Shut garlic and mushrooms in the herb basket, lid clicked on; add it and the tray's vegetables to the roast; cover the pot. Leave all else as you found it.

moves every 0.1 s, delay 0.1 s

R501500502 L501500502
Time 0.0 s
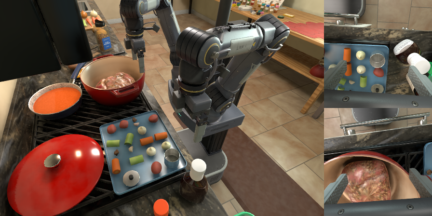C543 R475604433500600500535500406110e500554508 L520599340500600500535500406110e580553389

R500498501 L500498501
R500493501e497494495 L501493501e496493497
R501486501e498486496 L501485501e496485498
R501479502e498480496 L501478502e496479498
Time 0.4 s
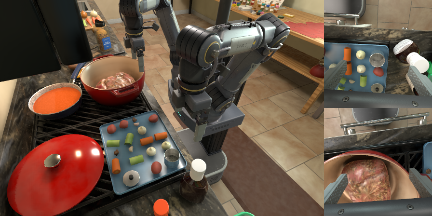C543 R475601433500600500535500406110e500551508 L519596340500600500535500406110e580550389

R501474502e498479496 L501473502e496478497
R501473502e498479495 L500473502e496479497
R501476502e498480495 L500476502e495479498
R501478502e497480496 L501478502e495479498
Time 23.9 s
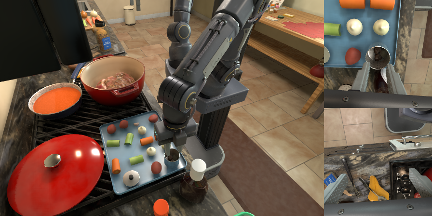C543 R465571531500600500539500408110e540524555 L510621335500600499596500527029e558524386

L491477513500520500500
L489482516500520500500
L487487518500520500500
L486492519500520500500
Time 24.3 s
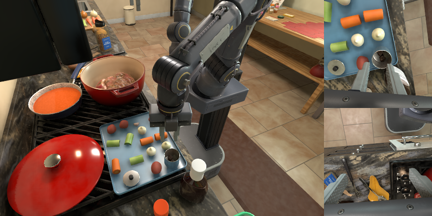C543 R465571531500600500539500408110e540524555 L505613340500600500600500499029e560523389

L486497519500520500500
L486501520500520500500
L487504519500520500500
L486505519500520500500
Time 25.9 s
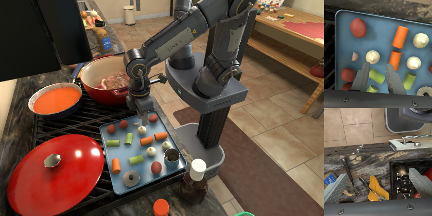C543 R465571531500600500539500408110e540524555 L482625368500600500538500408029e548526387

L486511520500519500500
L485512521500520500500
L484512522500519500500
L487509518500514500500
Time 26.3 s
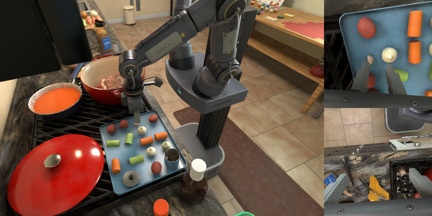C543 R465571531500600500539500408110e540524555 L476630376500600500511500401029e542528386

hold
L499500503
hold
hold
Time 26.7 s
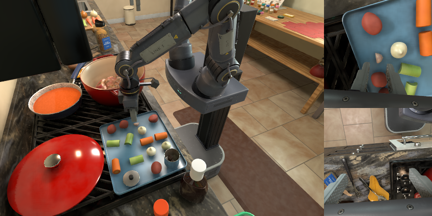C543 R465571531500600500539500408110e540524555 L474631378500600500506500400029e540529386

L502508501
L502517500e492508492
L502522500499501500500e489510490
L502520501e489509492
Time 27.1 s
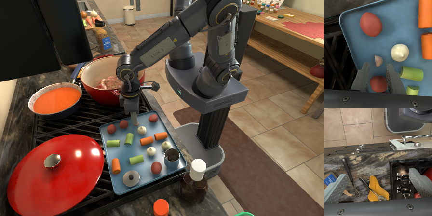C543 R465571531500600500539500408110e540524555 L475636378500600500505500400029e538531384

L501517502
L501513501
L501507501
L501502502
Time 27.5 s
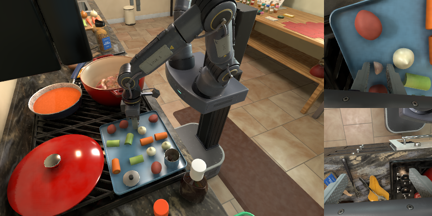C543 R465571531500600500539500408110e540524555 L475642378500600500505500400029e535533383

hold
hold
L501499501500500500484
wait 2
L500500502
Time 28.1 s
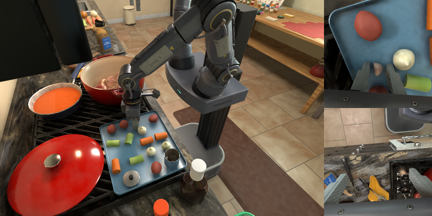C543 R465571531500600500539500408110e540524555 L475642378500600500505500400018e536533383

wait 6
L501500501
hold
hold
L503487498500500500497
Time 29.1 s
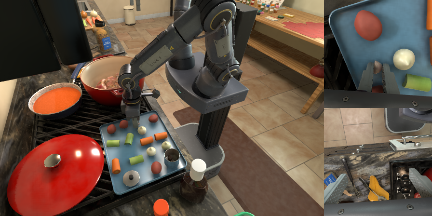C543 R465571531500600500539500408110e540524555 L475642378500600500505500400015e535533383

L507475494
L515469485
L523473476
L529481467500500500497
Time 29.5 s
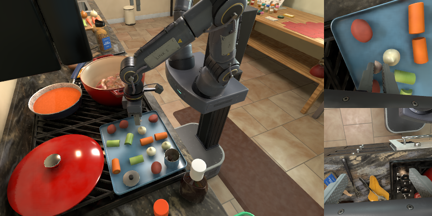C543 R465571531500600500539500408110e540524555 L480631371500600500505500400014e545528384

L532490463
L534497461
L535501462
L532502465
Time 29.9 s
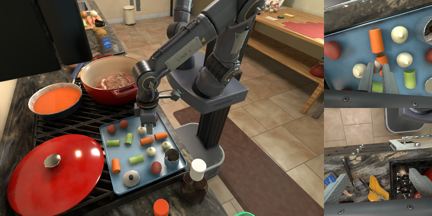C543 R465571531500600500539500408110e540524555 L494629355500600500505500400014e555527382

L528502468
L525503471
L522504475
L518504482
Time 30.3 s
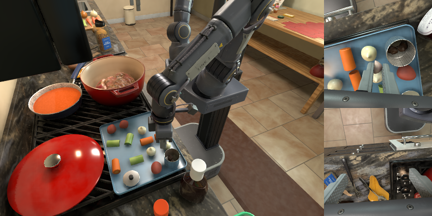C543 R465571531500600500539500408110e540524555 L504631342500600500505500400014e558528381

L514503487
L508502493
hold
hold
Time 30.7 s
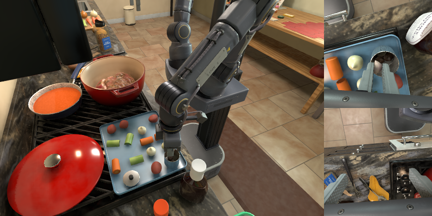C543 R465571531500600500539500408110e540524555 L508632338500600500505500400014e559528380

hold
hold
L500499502500500500511
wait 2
L501500501
hold
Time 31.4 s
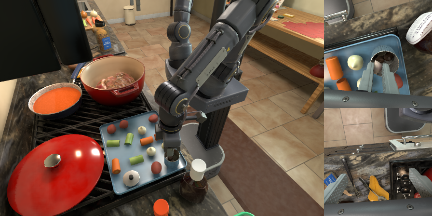C543 R465571531500600500539500408110e540524555 L508632338500600500505500400025e559528380

hold
L499498501
L492493497
L483489492
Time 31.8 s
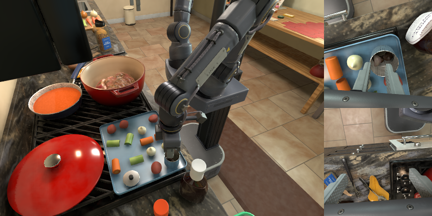C543 R465571531500600500539500408110e540524555 L506631338500600500505500400025e558528379

L473490486
L466494481
L464498480
L463499479
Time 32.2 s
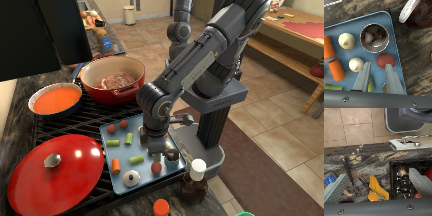C543 R465571531500600500539500408110e540524555 L494628330500600500505500400025e550534374

L465500481
L469501483
L475501486
L479501489
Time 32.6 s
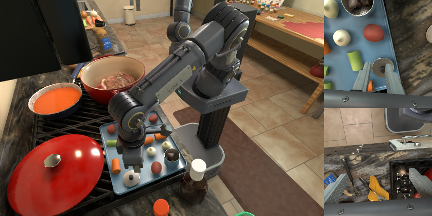C543 R465571531500600500539500408110e540524555 L480628322500600500505500400025e539542369

L487500494
hold
L501499501
hold
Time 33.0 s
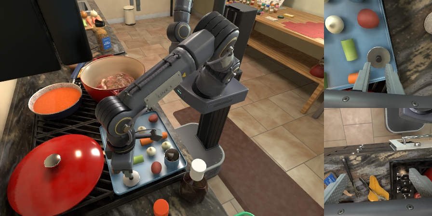C543 R465571531500600500539500408110e540524555 L477629320500600500505500400025e536545368

hold
hold
hold
L501498502
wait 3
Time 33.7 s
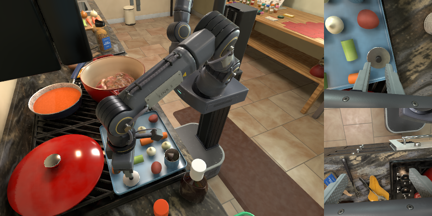C543 R465571531500600500539500408110e540524555 L477628320500600500505500400025e536545368

L501509501
L502517500
L502522500
L501520501
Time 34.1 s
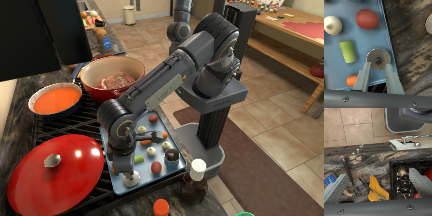C543 R465571531500600500539500408110e540524555 L477633320500600500505500400025e535547366

L501516501
L501512501
L501507502
L501502502
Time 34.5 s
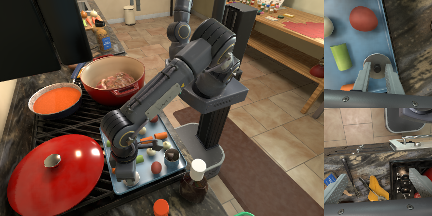C543 R465571531500600500539500408110e540524555 L477640320500600500505500400025e534549365

hold
hold
L500499501500499500475
hold
hold
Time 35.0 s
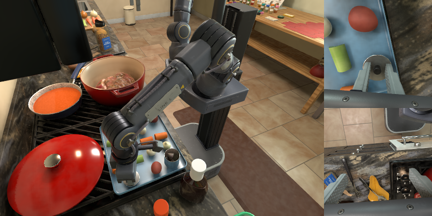C543 R465571531500600500539500408110e540524555 L477640320500600500506500400025e534549365

hold
hold
hold
hold
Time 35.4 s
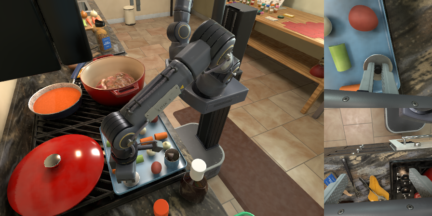C543 R465571531500600500539500408110e540524555 L477640320500600500506500400012e534549365

L501499502
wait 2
L507486505
L515473509
L527469515
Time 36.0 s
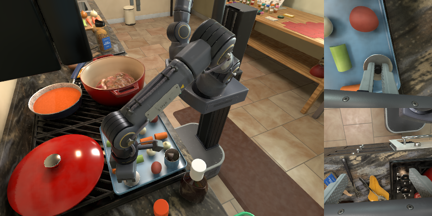C543 R465571531500600500539500408110e540524555 L479637320500600500506500400012e537545367

L538473520
L545480522500500500500
L545485523
L540490521
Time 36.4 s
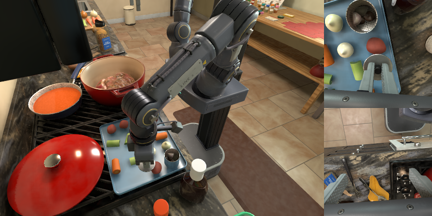C543 R465571531500600500539500408110e540524555 L494627328500600500506500400012e552532375

L535492519
L529495515
L523496512
L514497508
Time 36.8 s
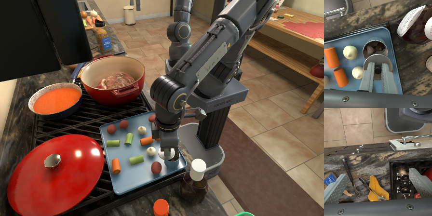C543 R465571531500600500539500408110e540524555 L508624335500600500506500400012e561527382

hold
hold
hold
hold
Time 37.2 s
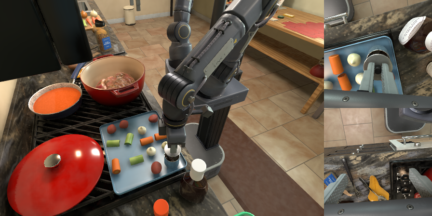C543 R465571531500600500539500408110e540524555 L510623336500600500506500400012e562526382

L500504501
L500509501
L501512501
L501511502
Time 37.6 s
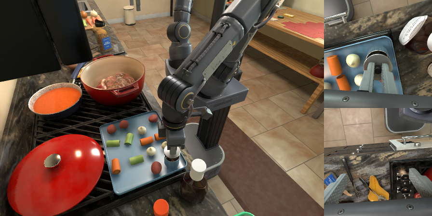C543 R465571531500600500539500408110e540524555 L510627335500600500506500400012e561527381

L501509502
L500507502
L500506501
L500506501
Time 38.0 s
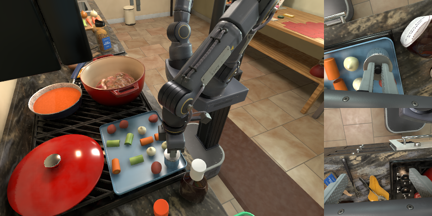C543 R465571531500600500539500408110e540524555 L510630336500600500506500400012e560528380

L501507501
L501510502
L501514502
L501517502
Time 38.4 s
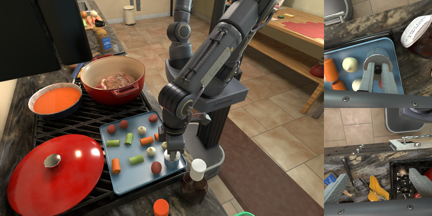C543 R465571531500600500539500408110e540524555 L510631336500600500506500400012e559528379

L501517502
hold
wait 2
L501507502
R500500501 L501498502
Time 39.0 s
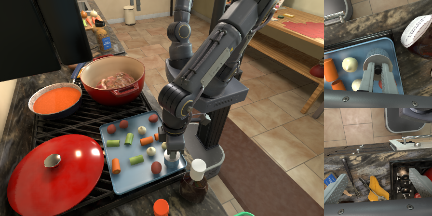C543 R465571531500600500539500408110e539524555 L510631336500600500506500400012e559528379

L501490502
L501482502
L500478502
L500479502
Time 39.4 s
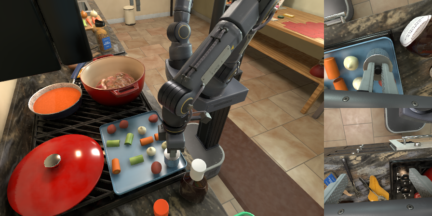C543 R465571531500600500539500408110e540524555 L510627335500600500506500400012e561527382

L501487502
L501495502
hold
hold
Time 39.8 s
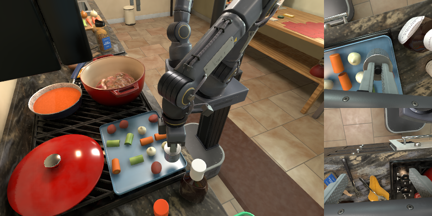C543 R465571531500600500539500408110e540524555 L510622336500600500506500400012e562526383

hold
L497488509
L493477518
L488473531499499500500
L485477539500498500500
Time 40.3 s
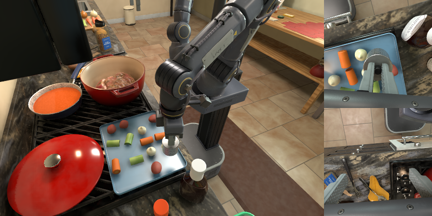C543 R465571531500600500539500408110e540524555 L507615342500600500506500400012e565524387

L481480546500498500500
L480482549500498500500
L479484550500497500500
L479485551501497500500
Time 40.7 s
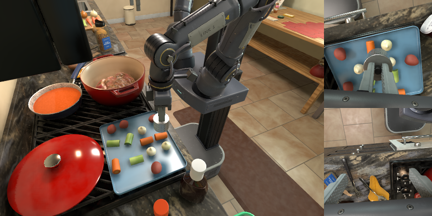C543 R465571531500600500539500408110e540524555 L499608361500600499510499400012e567521392

L479486550501498500500
L479487551501498500500
L480487550500497500500
L480486551500497501500
